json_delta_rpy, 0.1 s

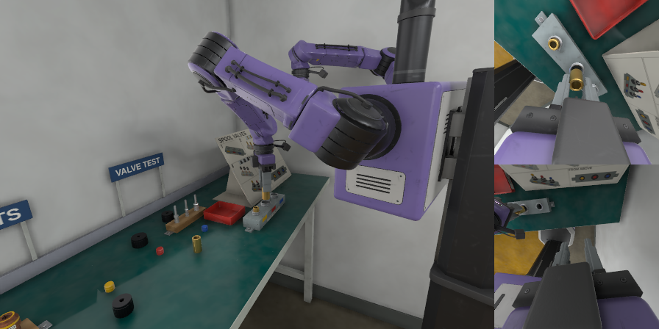R 461 -181 347, 0 0 -100, 39 -92 0, 31. L 433 65 105, -1 0 -100, 87 -50 -1, 27. Base. Camera -122 651 419, 71 -65 -27, -68 -73 -5

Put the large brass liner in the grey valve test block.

{"left": {"position": {"x": -0.1, "y": -0.2, "z": -1.5}, "grip": 0.18}}
